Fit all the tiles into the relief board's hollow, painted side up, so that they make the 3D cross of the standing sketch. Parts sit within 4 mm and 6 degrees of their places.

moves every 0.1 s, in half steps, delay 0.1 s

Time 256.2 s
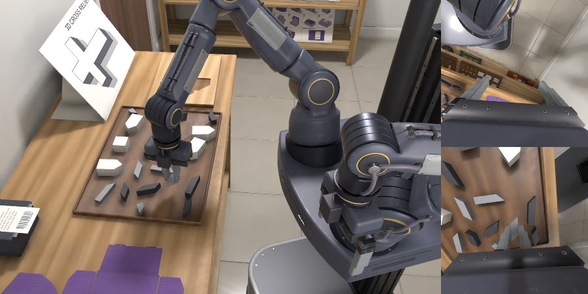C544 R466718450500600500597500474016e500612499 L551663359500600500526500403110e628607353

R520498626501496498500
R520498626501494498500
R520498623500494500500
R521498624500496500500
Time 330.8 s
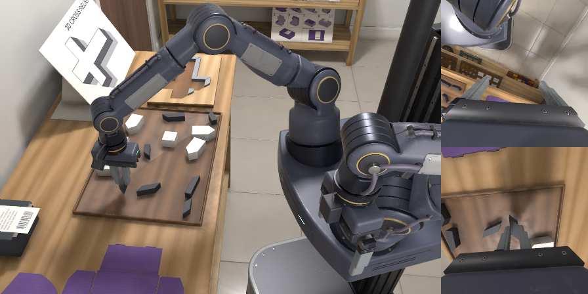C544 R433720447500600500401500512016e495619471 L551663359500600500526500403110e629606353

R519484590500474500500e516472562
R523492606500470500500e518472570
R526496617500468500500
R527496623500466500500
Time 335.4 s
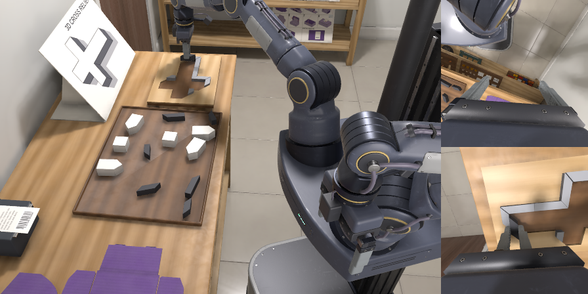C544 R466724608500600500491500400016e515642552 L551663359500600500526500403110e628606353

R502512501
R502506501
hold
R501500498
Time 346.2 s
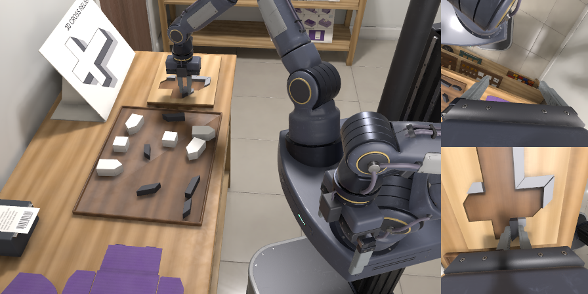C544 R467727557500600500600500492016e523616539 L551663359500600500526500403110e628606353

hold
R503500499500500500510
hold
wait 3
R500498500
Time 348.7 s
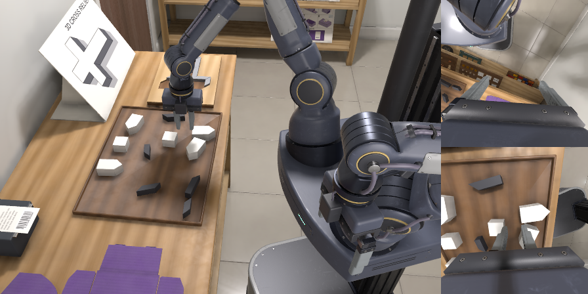C544 R471718496500600500600500493029e521604520 L551663359500600500526500403110e628606353

R511498373500498500500
R511498377
R510498379
R509500376
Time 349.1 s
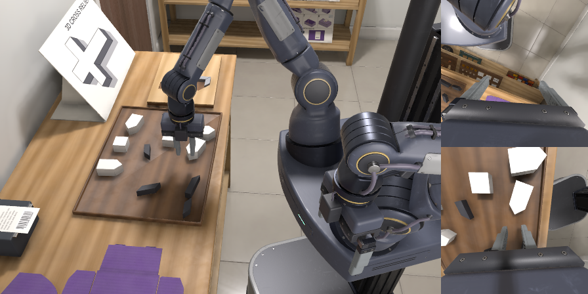C544 R473718468500600501600500494029e511605509 L551663359500600500526500403110e628606353

R509500380
R510500393
R509504407
R506510433
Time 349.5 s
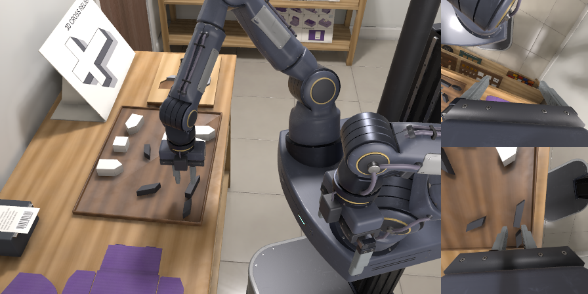C544 R475718442500600501600500493029e503609494 L550663359500600500526500403110e628606353

R505514458
R502514482497498501500e486516489
R500514496
R502510501
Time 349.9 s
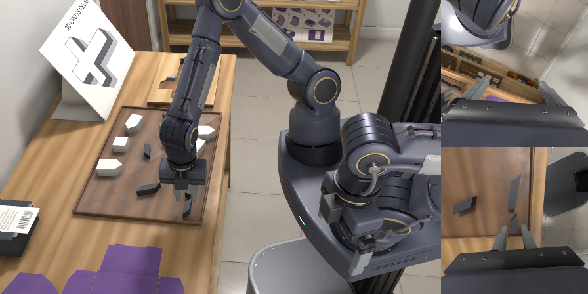C544 R476721431500600500600500494029e499612486 L551663359500600500526500403110e628606353

R502504501500500500500
hold
hold
hold
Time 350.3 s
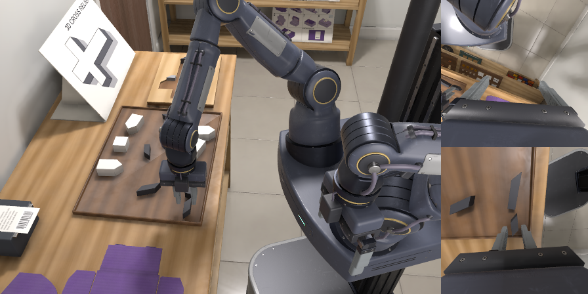C544 R476723431500600500600500494029e498613486 L551663359500600500526500403110e628606353

R502506501
R503512499500498500500
R503520499
R502522501
R502516501
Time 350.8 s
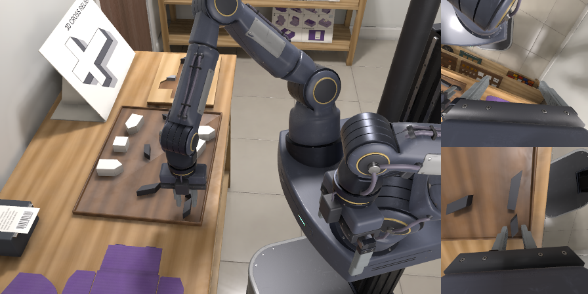C544 R476726431500600500600500495029e497615485 L551663359500600500526500403110e628606353

R502510501
hold
hold
R502498501500500500480
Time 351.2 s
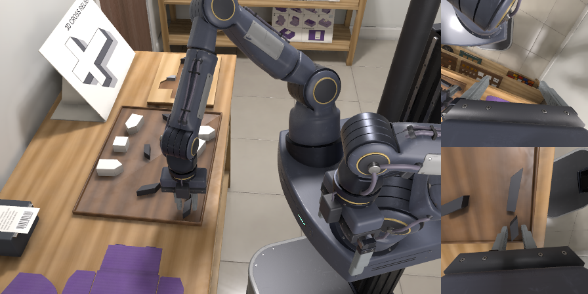C544 R476728431500600500600500495029e496616484 L551663359500600500526500403110e628606353

hold
hold
hold
hold
hold
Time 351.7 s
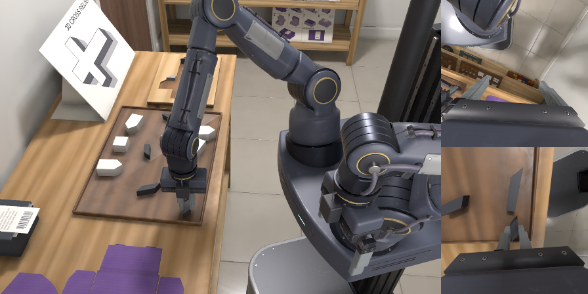C544 R476728431501600500600499495016e496616484 L551663359500600500526500403110e628606353

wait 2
R499488502
R501476503
R502464501
R502458504
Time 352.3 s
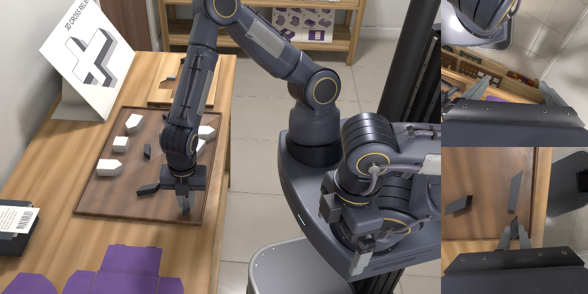C544 R476725431501600500600500495016e497615485 L551663359500600500526500403110e628606353

R501462517
R502470539
R504480566
R506486589
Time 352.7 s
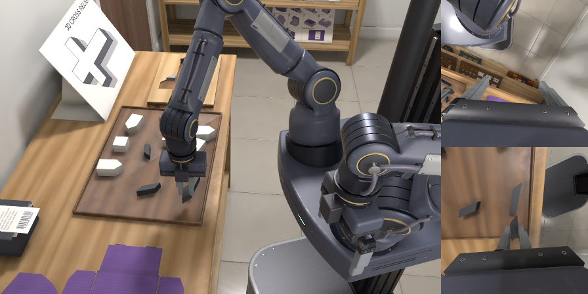C544 R476718437500600500600500495016e501610490 L551663359500600500526500403110e628606353

R505492609500502500500
R504496618
R505498624
R506498626
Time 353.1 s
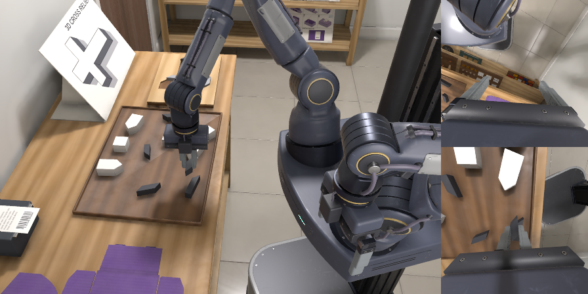C544 R477716460500600500600500494016e510605505 L551663359500600500526500403110e628606353

R506498626
R505498624502502501500
R506500622
R505500624
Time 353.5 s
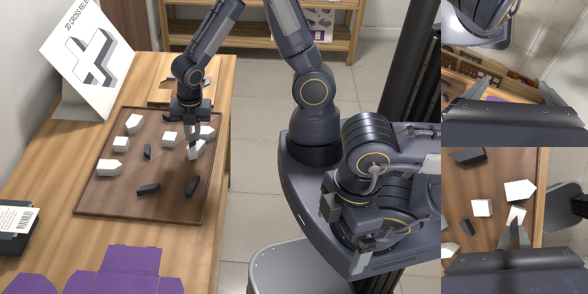C544 R478716485500600500600500494016e522601516 L551663359500600500526500403110e628606353

R504498623500502500500
R504498623
R505500624
R506500626
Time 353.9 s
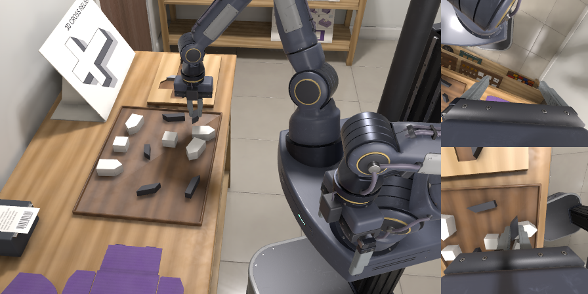C544 R479716515500600500600500492016e531600523 L551663359500600500526500403110e628606353

R505498624
R505498624e509516531
R504500625502502501500e506520536
R505500621
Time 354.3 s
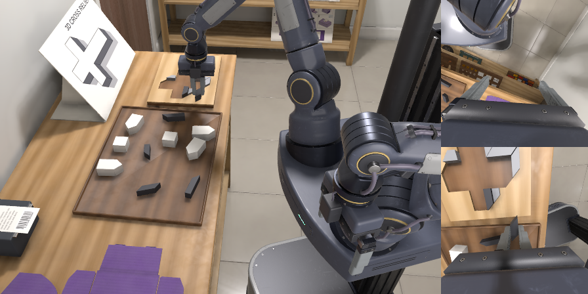C544 R480716543500600500600500492016e534602528 L551663359500600500526500403110e628606353

R504500606
R504502592
R504508566
R502510542
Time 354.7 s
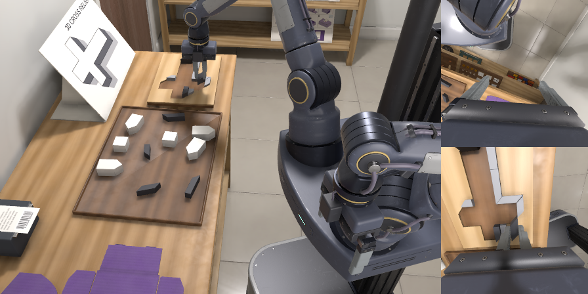C544 R481717565500600500600500492016e534607536 L551663359500600500526500403110e628606353

R502510520
R501510503500502500500
R501506498
R501502498
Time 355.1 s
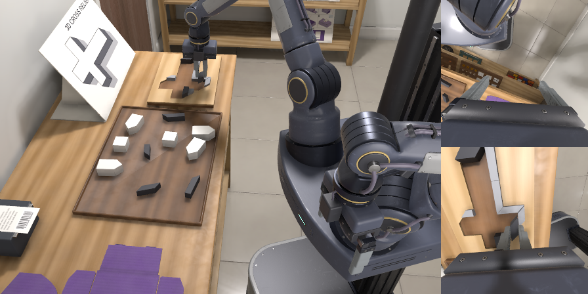C544 R481719569500600500600500491016e532610539 L551663359500600500526500403110e628606353

hold
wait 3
R499500497500498500500
R500502496500496500500
R500508496
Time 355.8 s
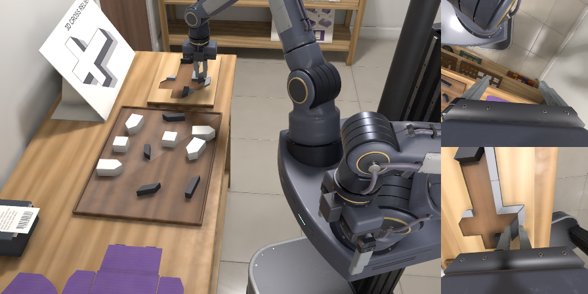C544 R481720569500600500600500491016e532610539 L551663359500600500526500403110e628606353

R501512498
R500516500
R502518501
R503520499
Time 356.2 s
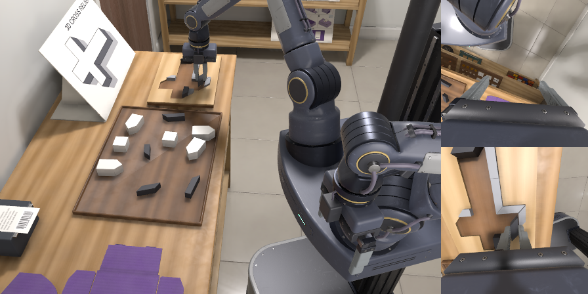C544 R481723569500600500600500493016e531612540 L551663359500600500526500403110e628606353

R503518499
R503512499
R504504498
R504502498
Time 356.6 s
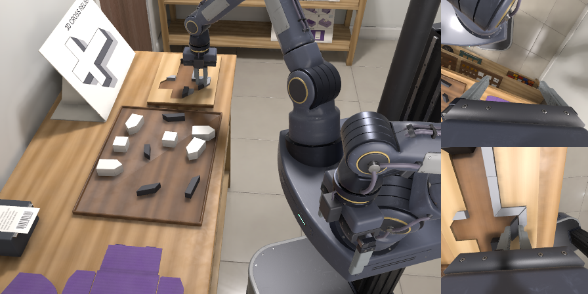C544 R481726569500600500600500492016e530614541 L551663359500600500526500403110e628606353

hold
hold
R503502499500500500510
hold
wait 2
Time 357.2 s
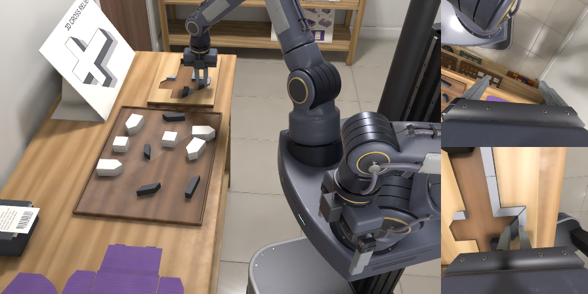C544 R481727569500600500600500492016e530613541 L551663359500600500526500403110e628606353

R500500500
hold
hold
hold
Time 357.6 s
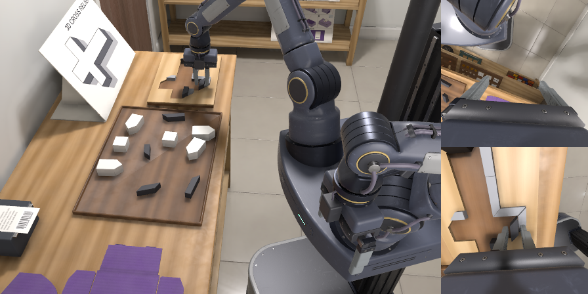C544 R481727569500600500600500492026e530614541 L551663359500600500526500403110e628606353

R501480498
R502464497500500500503
R502462482
R499472460500502500500
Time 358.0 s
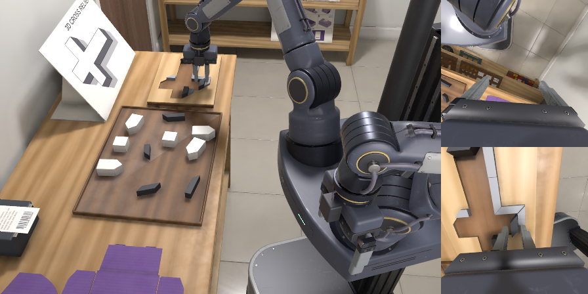C544 R481723568500600500600500492026e531612540 L551663359500600500526500403110e628606353

R498480428500504500500
R498484405500506500500
R498490386500506500500
R498496371500506500500
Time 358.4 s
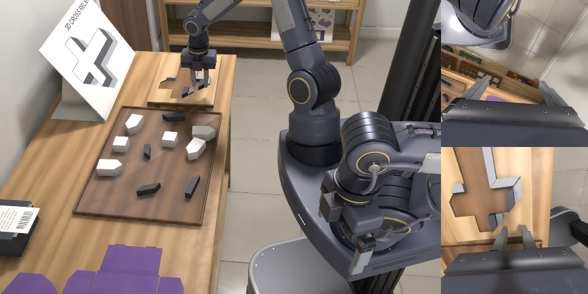C544 R480719551500600500599500489029e533606533 L551663359500600500526500403110e628606353

R499498365498508499500
R499498370498508499500
R498498364500508500500
R498498364500508500500
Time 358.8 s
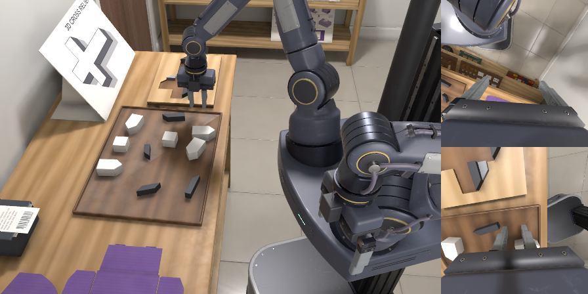C544 R480718522500600500599500484029e532601525 L551663359500600500526500403110e628606353

R498500367498508499500
R498500367498508499500
R498500367500508500500
R499498365499508502500e452510463
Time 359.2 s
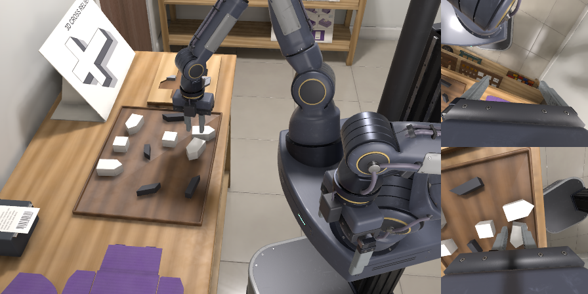C544 R479718492500600501598500478029e525601518 L551663359500600500526500403110e628606353

R499498370497508501500
R498500371498508499500
R498502386500508500500
R499504400499506502500
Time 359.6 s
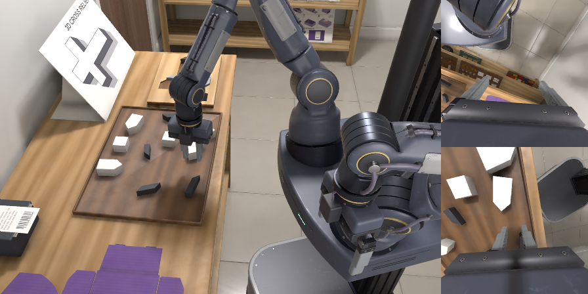C544 R478718464500600501596500472029e514603508 L551663359500600500526500403110e628606353

R501510427497504501500
R500514455
R501514479500502500500
R500514496
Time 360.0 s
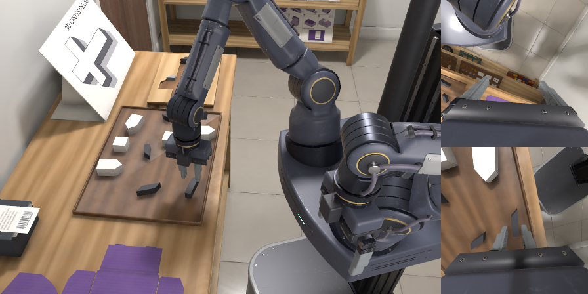C544 R478721450500600500595500470029e506606498 L551663359500600500526500403110e628606353

R502510501
R501506503
hold
hold
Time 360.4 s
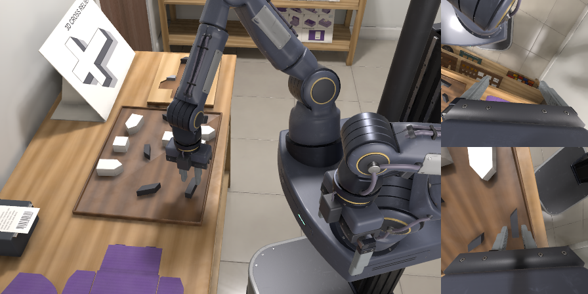C544 R478723449500600500595500469029e504608496 L551663359500600500526500403110e628606353

R502498501
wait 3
R502504501
R504512500
R504520500
R502522501
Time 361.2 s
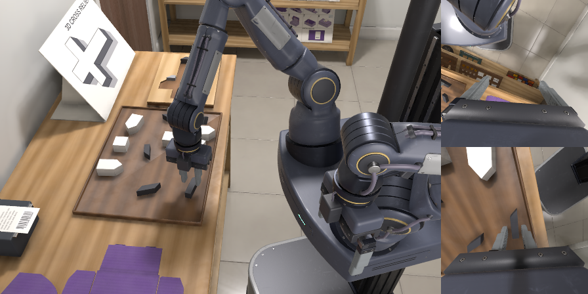C544 R478724449500600500595500469029e504608495 L551663359500600500526500403110e628606353

R502516501
R502508501
hold
hold
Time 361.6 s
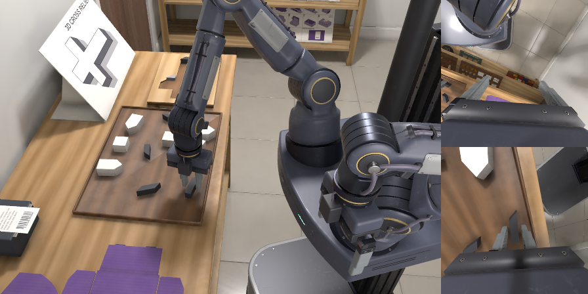C544 R478728449500600500595500469029e502610494 L550663359500600500526500403110e628606353

R500500500500500500480
hold
hold
hold
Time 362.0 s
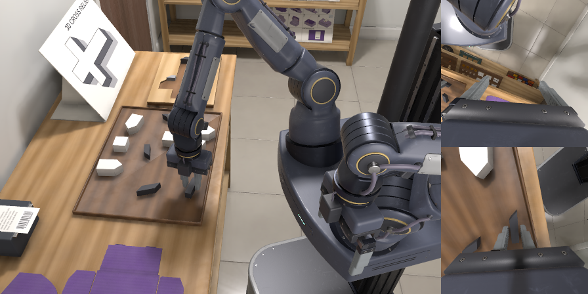C544 R478728449500600500595500469018e501610494 L550663359500600500526500403110e628606353

hold
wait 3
R502478501
R502458504
R502454520
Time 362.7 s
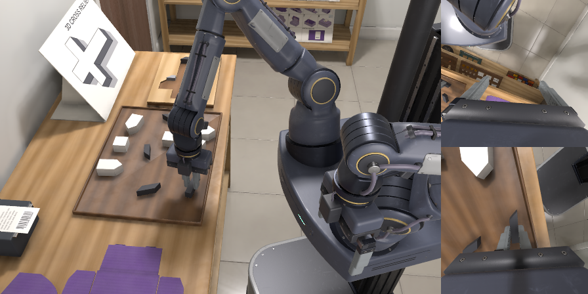C544 R478727449500600500595500469016e502609494 L550663359500600500526500403110e628606353

R500458538500498500500
R497468564
R497478588500496500500
R495486606498494499500
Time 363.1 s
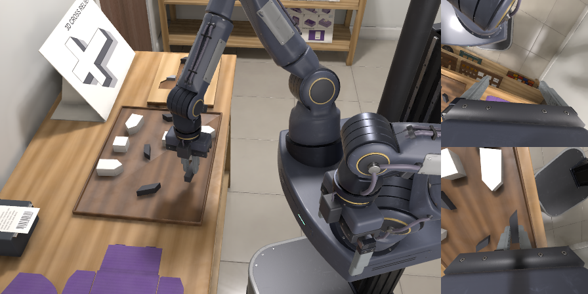C544 R478718457500600500595500470016e510604502 L551663359500600500526500403110e628606353

R495494617500494500500
R495498622500496500500
R495498622500496500500
R494498623502494501500
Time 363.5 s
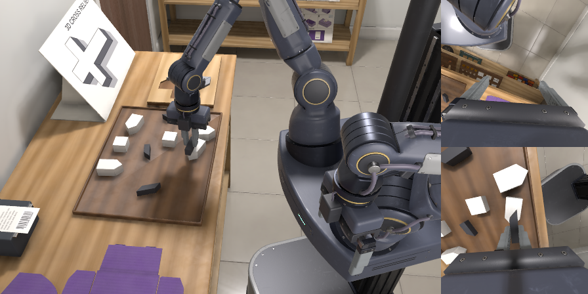C544 R477716479500600500596500474016e520601515 L551663359500600500526500403110e628606353

R494500623502494501500
R494500619500496500500
R495498622500496500500
R495498622502494501500
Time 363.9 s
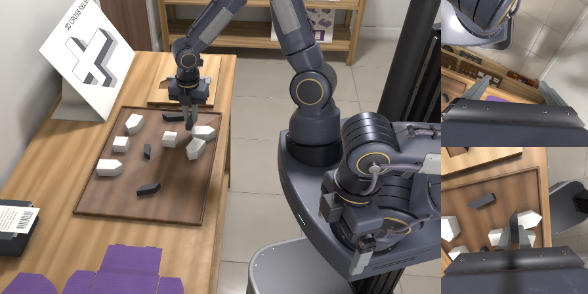C544 R475716509500600499597500477016e527601522 L551663359500600500526500403110e628606353

R495500622502494501500
R494500623503494499500
R495498622500494500500
R496498620500494500500e502528539
